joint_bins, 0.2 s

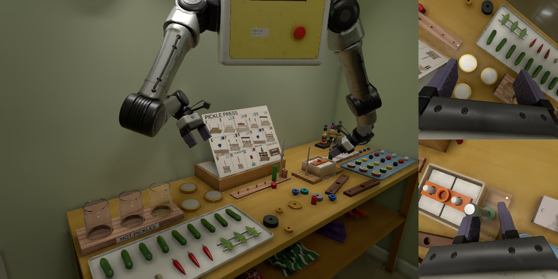R joints 12 33 5 35 85 -71 62, 396 -498 99, 34 62 -71, 88 -48 0, 32. L joints -41 21 1 135 53 -104 76, 93 214 280, -35 -51 -79, -83 55 2, 94. Torso joints 741. Base. Camera -874 232 594, 95 -5 -31, -5 -100 0

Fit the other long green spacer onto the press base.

119 133 132 143 131 123 136 88 128 128 128 128 128 128 128 255 128 128 128 128
